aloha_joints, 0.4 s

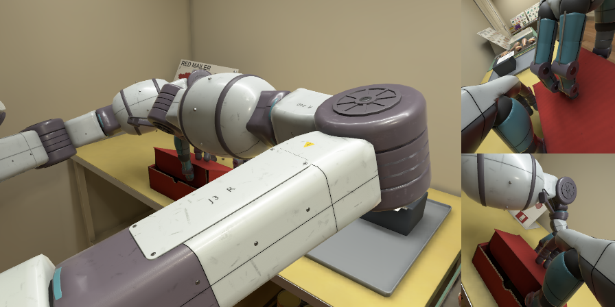R joints 144 21 -100 111 56 -62 77, 725 181 961, 18 10 -98, 87 44 21, 63, tips 21 16 153, 30 99 155, 6 99 154. L joints 112 39 -59 74 105 -86 -49, 846 195 899, -8 -2 -100, -12 99 -1, 62, tips 21 -17 154, 30 -100 155, 6 -99 155. Torso joints 275. Base. Camera 141 -510 1377, 66 64 -40, 70 -72 0
[1.950, 0.689, -1.036, 1.291, 1.826, -1.506, -0.855, 0.52, 0.021, -0.017, 0.154, 0.030, -0.100, 0.155, 0.006, -0.099, 0.155, 2.515, 0.360, -1.748, 1.936, 0.979, -1.076, 1.349, 0.53, 0.021, 0.016, 0.153, 0.030, 0.099, 0.155, 0.006, 0.099, 0.154, 0.275, 0.000, 0.000, 0.000]

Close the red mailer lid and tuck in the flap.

[1.949, 0.690, -1.036, 1.293, 1.826, -1.504, -0.855, 0.51, 0.023, -0.017, 0.154, 0.030, -0.098, 0.155, 0.006, -0.099, 0.155, 2.507, 0.358, -1.751, 1.923, 0.987, -1.070, 1.335, 0.41, 0.019, 0.023, 0.153, 0.030, 0.099, 0.155, 0.006, 0.100, 0.154, 0.275, 0.000, 0.000, 0.000]
